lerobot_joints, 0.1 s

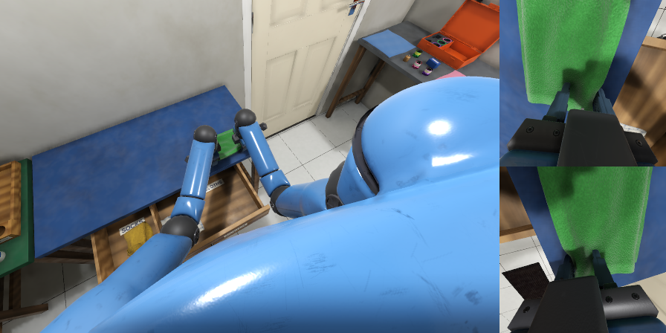R joints 5 12 95 1 -96 -95, 549 -253 798, 20 0 -98, 98 0 20, 35. L joints -36 30 69 -7 -89 -54, 552 -98 799, 21 0 -98, -98 0 -21, 45. Torso joints 636. Base. Camera 83 -31 1543, 41 -23 -88, -50 -87 0
{"right_j1.pos": 4.9, "right_j2.pos": 12.4, "right_j3.pos": 95.4, "right_j4.pos": 0.7, "right_j5.pos": -96.3, "right_j6.pos": -94.6, "right_grip.pos": 37, "left_j1.pos": -36.3, "left_j2.pos": 29.5, "left_j3.pos": 69.5, "left_j4.pos": -7.0, "left_j5.pos": -89.5, "left_j6.pos": -54.3, "left_grip.pos": 48, "t1.pos": 636.1, "forward.pos": 0.0, "left.pos": 0.0, "turn_left.pos": 0.0}

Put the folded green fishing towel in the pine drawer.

{"right_j1.pos": 5.2, "right_j2.pos": 12.3, "right_j3.pos": 95.2, "right_j4.pos": 1.1, "right_j5.pos": -95.8, "right_j6.pos": -94.8, "right_grip.pos": 35, "left_j1.pos": -36.3, "left_j2.pos": 29.5, "left_j3.pos": 69.3, "left_j4.pos": -7.1, "left_j5.pos": -88.9, "left_j6.pos": -53.8, "left_grip.pos": 13, "t1.pos": 635.9, "forward.pos": 0.2, "left.pos": 0.0, "turn_left.pos": 0.0}
